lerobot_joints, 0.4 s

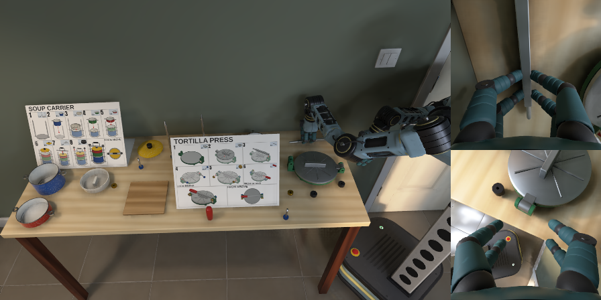R joints 25 11 -67 109 31 -76 85, 320 133 63, 11 52 -85, 98 -21 0, 69, tips 19 -43 131, 19 43 131, -19 43 131, -19 -43 131. L joints 45 15 -42 62 37 -92 -9, 557 168 16, 0 0 -100, -81 59 0, 7, tips 18 12 129, 19 -11 129, -19 -9 129, -19 15 129. Torso joints 739. Base. Camera -111 1126 1080, 58 -41 -71, -61 -79 -4
{"right_j1.pos": 24.5, "right_j2.pos": 10.9, "right_j3.pos": -66.5, "right_j4.pos": 109.3, "right_j5.pos": 30.8, "right_j6.pos": -75.5, "right_j7.pos": 85.3, "right_grip.pos": 62, "right_thumb_x.pos": 18.7, "right_thumb_y.pos": -42.6, "right_thumb_z.pos": 130.5, "right_index_x.pos": 18.6, "right_index_y.pos": 42.8, "right_index_z.pos": 130.9, "right_middle_x.pos": -18.6, "right_middle_y.pos": 42.7, "right_middle_z.pos": 131.0, "right_ring_x.pos": -18.6, "right_ring_y.pos": -42.7, "right_ring_z.pos": 131.0, "left_j1.pos": 44.6, "left_j2.pos": 15.1, "left_j3.pos": -42.1, "left_j4.pos": 62.4, "left_j5.pos": 37.3, "left_j6.pos": -91.7, "left_j7.pos": -9.1, "left_grip.pos": 6, "left_thumb_x.pos": 18.4, "left_thumb_y.pos": 12.3, "left_thumb_z.pos": 129.1, "left_index_x.pos": 18.6, "left_index_y.pos": -11.1, "left_index_z.pos": 129.2, "left_middle_x.pos": -18.6, "left_middle_y.pos": -8.6, "left_middle_z.pos": 129.4, "left_ring_x.pos": -18.6, "left_ring_y.pos": 14.9, "left_ring_z.pos": 129.1, "t1.pos": 739.0, "forward.pos": 0.0, "left.pos": 0.0, "turn_left.pos": 0.0}

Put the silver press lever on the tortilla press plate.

{"right_j1.pos": 24.5, "right_j2.pos": 11.0, "right_j3.pos": -66.6, "right_j4.pos": 109.3, "right_j5.pos": 30.7, "right_j6.pos": -75.5, "right_j7.pos": 85.4, "right_grip.pos": 62, "right_thumb_x.pos": 18.7, "right_thumb_y.pos": -42.8, "right_thumb_z.pos": 130.5, "right_index_x.pos": 18.6, "right_index_y.pos": 43.2, "right_index_z.pos": 130.9, "right_middle_x.pos": -18.6, "right_middle_y.pos": 43.0, "right_middle_z.pos": 131.0, "right_ring_x.pos": -18.6, "right_ring_y.pos": -43.1, "right_ring_z.pos": 131.0, "left_j1.pos": 45.8, "left_j2.pos": 16.7, "left_j3.pos": -40.7, "left_j4.pos": 68.1, "left_j5.pos": 38.5, "left_j6.pos": -97.4, "left_j7.pos": -7.5, "left_grip.pos": 0, "left_thumb_x.pos": 18.9, "left_thumb_y.pos": -12.6, "left_thumb_z.pos": 115.0, "left_index_x.pos": 18.6, "left_index_y.pos": 23.6, "left_index_z.pos": 105.2, "left_middle_x.pos": -18.6, "left_middle_y.pos": 25.3, "left_middle_z.pos": 104.6, "left_ring_x.pos": -18.6, "left_ring_y.pos": -19.5, "left_ring_z.pos": 107.3, "t1.pos": 739.3, "forward.pos": -0.1, "left.pos": 0.1, "turn_left.pos": 0.0}
